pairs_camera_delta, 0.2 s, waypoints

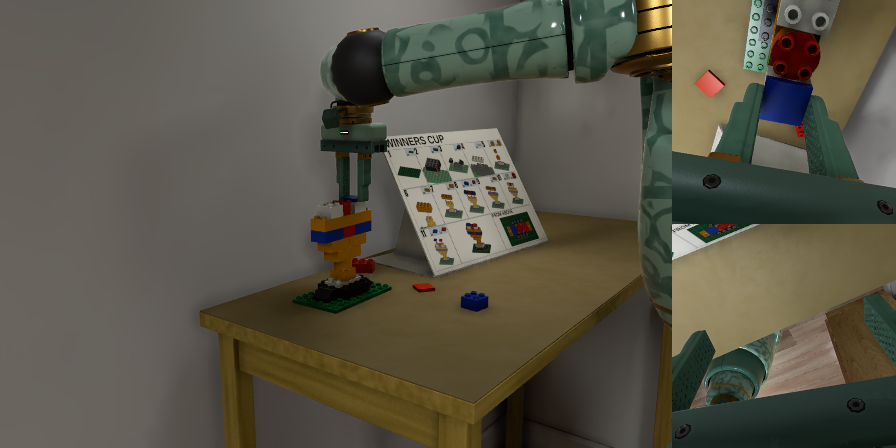R 536 -331 1341, 2 98 19, 81 -13 57, 110. L 31 -53 1068, 1 98 20, -77 -12 63, 31. Base. Camera 1134, -2 -98 -19

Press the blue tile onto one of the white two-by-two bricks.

R: position x=-2 y=+0 z=+0 rotation rx=+0.0 ry=+0.0 rz=-0.1 | L: position x=+0 y=+2 z=+0 rotation rx=-0.1 ry=-0.1 rz=+0.5 grip=+13 | base forward=+0 left=+0 turn_left=+0.0
